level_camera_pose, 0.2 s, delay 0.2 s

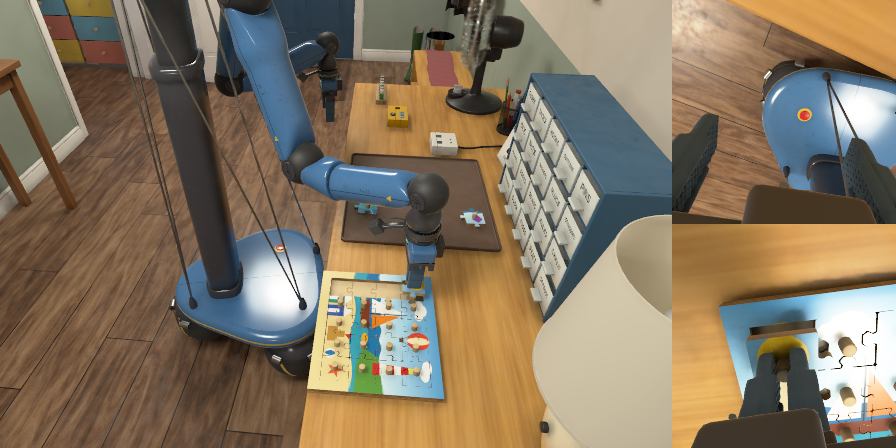R 167 699 653, 0 100 0, -2 0 -100, 11. L -23 697 1433, 0 100 0, 13 0 -99, 94. Base. Camera 750, 0 64 77, 100 0 0
R542675413500600500498500400011 L494674608500600500513500401094 B500500500

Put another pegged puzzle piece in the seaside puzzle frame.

R542679413500600500498500400000
